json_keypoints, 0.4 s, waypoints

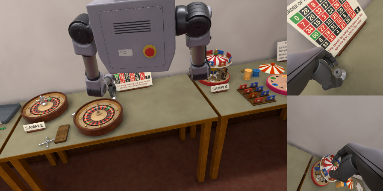R 533 -330 439, 15 -14 -98, 99 -3 16, 10, tips 15 29 124, 22 64 126, 5 44 74, -11 40 66, -27 38 59. L 502 338 38, 2 0 -100, -100 9 -2, 40, tips 15 -20 124, 23 -75 125, 5 -74 125, -11 -40 66, -27 -38 60. Base. Camera -730 -121 879, 81 14 -57, 10 -99 -10
{"right": {"points": [514.5, -313.2, 556.8, 518.1, -329.0, 436.9, 547.5, -330.0, 441.7], "thumb": [15.2, 29.0, 124.4], "index": [21.9, 64.0, 126.1], "middle": [5.0, 43.7, 73.9], "ring": [-11.3, 40.1, 65.7], "little": [-27.1, 37.8, 59.4]}, "left": {"points": [500.4, 338.2, 158.0, 472.5, 340.9, 37.6, 532.1, 335.4, 38.5], "thumb": [15.2, -19.6, 124.0], "index": [23.0, -74.6, 125.3], "middle": [5.0, -74.2, 124.9], "ring": [-11.3, -39.9, 65.9], "little": [-27.1, -37.8, 59.7]}, "base": [0.0, 0.0, 0.000]}

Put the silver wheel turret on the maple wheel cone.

{"right": {"points": [513.9, -313.0, 556.5, 517.4, -328.8, 436.6, 546.8, -329.7, 441.3]}, "left": {"points": [499.7, 337.0, 145.7, 471.8, 339.9, 25.2, 531.7, 334.4, 26.2], "thumb": [15.3, -19.3, 124.0], "index": [22.9, -74.6, 125.2], "middle": [5.0, -74.4, 124.9], "ring": [-11.3, -39.9, 66.1], "little": [-27.1, -37.0, 59.2]}, "base": [-0.1, -0.1, 0.000]}
